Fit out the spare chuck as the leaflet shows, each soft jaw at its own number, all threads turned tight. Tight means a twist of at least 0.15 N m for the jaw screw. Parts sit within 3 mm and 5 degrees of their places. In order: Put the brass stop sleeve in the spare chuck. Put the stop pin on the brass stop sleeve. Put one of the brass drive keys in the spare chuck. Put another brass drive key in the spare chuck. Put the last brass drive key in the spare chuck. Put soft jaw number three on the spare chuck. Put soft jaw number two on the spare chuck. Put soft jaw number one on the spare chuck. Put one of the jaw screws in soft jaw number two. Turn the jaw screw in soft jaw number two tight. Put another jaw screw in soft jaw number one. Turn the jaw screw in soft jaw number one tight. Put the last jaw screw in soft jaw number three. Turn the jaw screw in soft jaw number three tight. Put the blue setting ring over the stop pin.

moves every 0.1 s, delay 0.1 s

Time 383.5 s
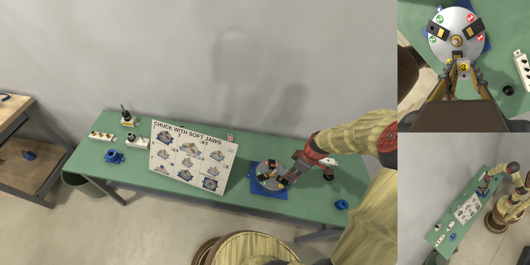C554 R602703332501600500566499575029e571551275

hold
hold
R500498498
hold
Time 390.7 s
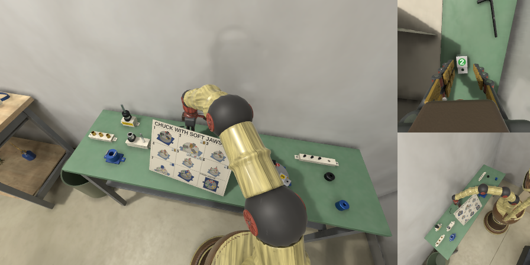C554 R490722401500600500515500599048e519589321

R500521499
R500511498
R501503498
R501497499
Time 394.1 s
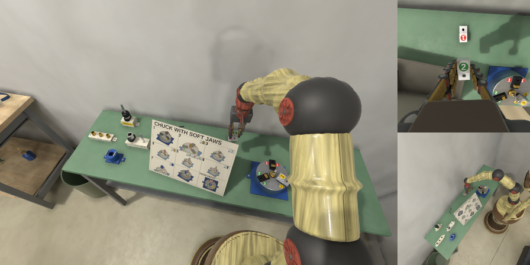C554 R551692379499600500597501477029e551556294

R542499450499539499500
R539499445499538499500
R536501442499536500500
R535504441499534500500
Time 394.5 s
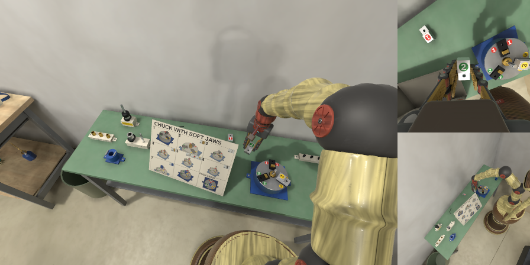C554 R567692359499600501572501431029e557550281

R533511444499530500500
R530519450499525499500
R522525463499519499500
R512526479499512499500
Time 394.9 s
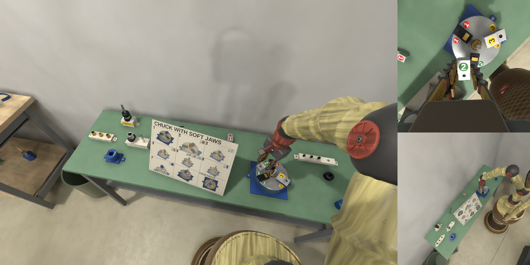C554 R579698339499600501540501408029e561549274

R505520492499506499500
hold
R500501499
hold
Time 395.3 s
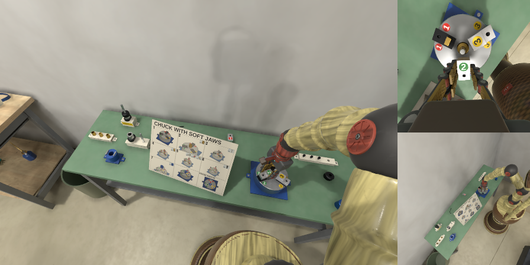C554 R581705335500600499532500405029e562551276

hold
hold
hold
R500499500
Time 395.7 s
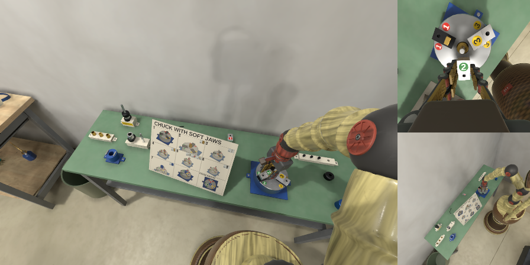C554 R581705336500600500532500405029e562551277

hold
hold
hold
R500499499
R499501499
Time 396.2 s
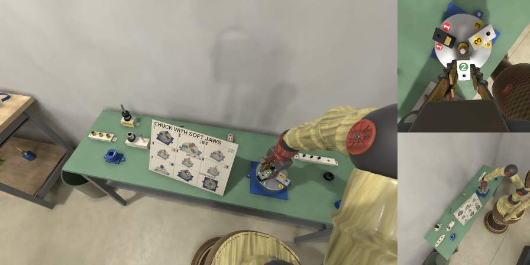C554 R581705336500600500532500405029e562551277

R499502499
R499501498
R500500498
R500500498
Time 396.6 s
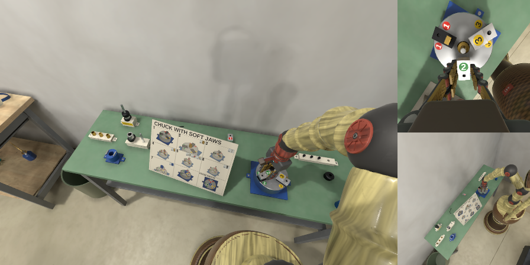C554 R580706335500600500532500405029e562551277

R500501499
R501503499
R501504499
R501504499
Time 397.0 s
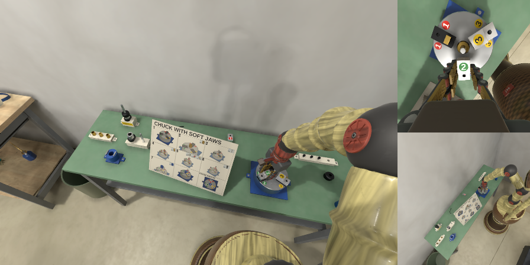C554 R580708336500600500532500405029e563552279

R500503499
R500498499
hold
hold
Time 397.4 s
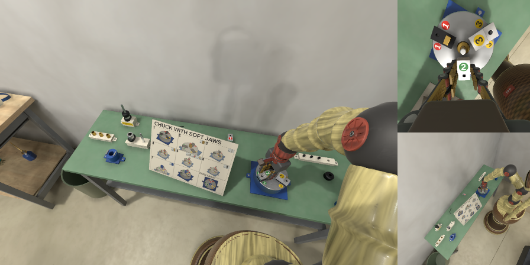C554 R580708336500600500532500405029e563552279

hold
hold
hold
R500499498501500500518
hold
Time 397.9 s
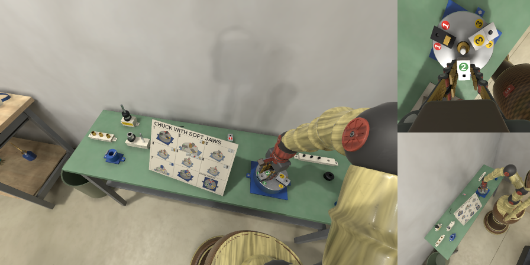C554 R580708336500600500532500405029e563552279

hold
R501499499
hold
hold
hold
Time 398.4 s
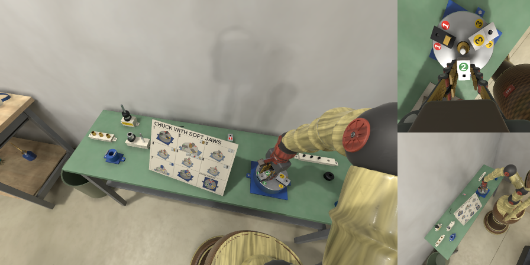C554 R580708336500600500532500405030e563552279

hold
hold
R500498499
R500496499
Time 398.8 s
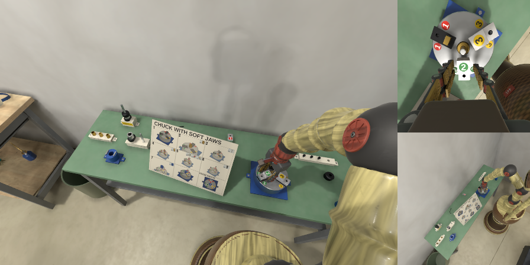C554 R580708336500600500532500405048e563552278

R500488499
R500479500
R498471505500498500500
R493469513500494500500
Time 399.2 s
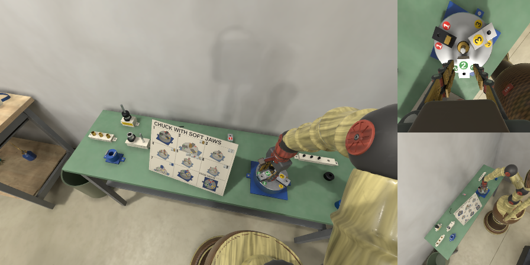C554 R580703336500600501532500405048e561549274

R485473531500488501500
R478478548500482501500
R472486559499478500500
R470492563500475500500
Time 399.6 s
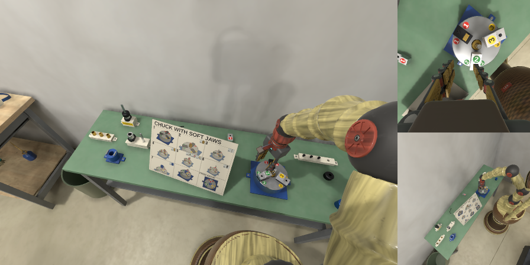C554 R573693351500600500549500413048e558550281

R469496562500472500500
R470497561501471501500
R470501561501470501500
R471507560502471501500
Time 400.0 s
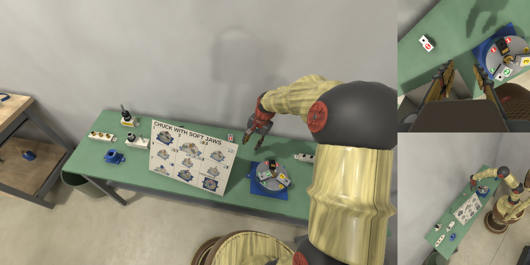C554 R561692375500600499578499438048e554557296

R473518558502472501500
R476529552502475501500
R482542540501478501500
R488548526502482500500
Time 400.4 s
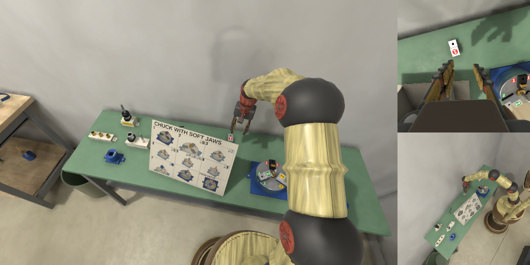C554 R551701397500600499595500470048e550572314

R495543512502488500500
R499530503502494501500
R501514499502498501500
hold
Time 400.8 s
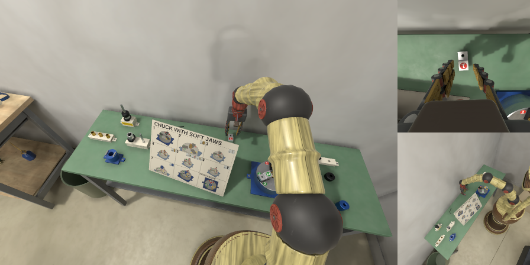C554 R548717402500600499599500485048e549581319

hold
hold
hold
hold
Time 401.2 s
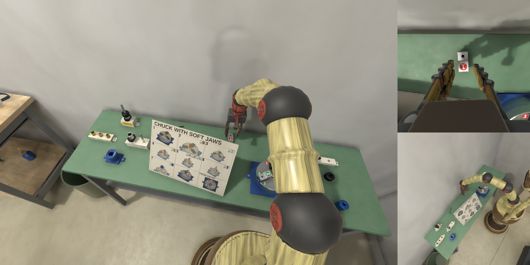C554 R548717402500600500599500485048e549581320

R501498498
hold
hold
R501498498
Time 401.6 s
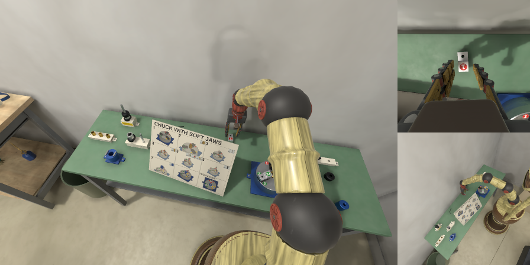C554 R548717402500600500599500485048e549581320

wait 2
R501499499
R500505498
R499512497500499500500
R499519497
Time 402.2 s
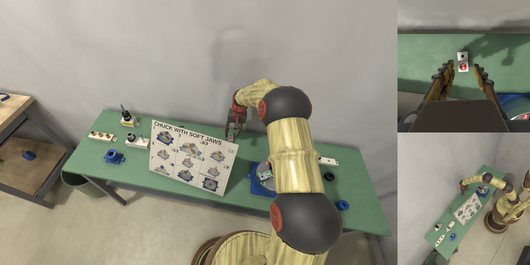C554 R548719402500600500599500485048e549582321

R499521498
R500518498
R501512499
R501505499
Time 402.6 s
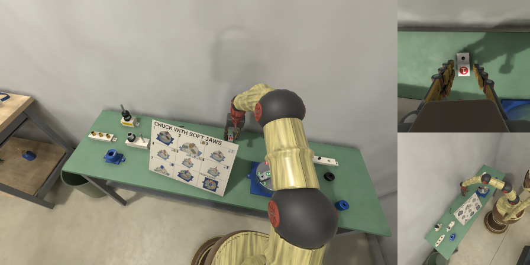C554 R548727401500600500599500486048e549586323

hold
hold
hold
hold
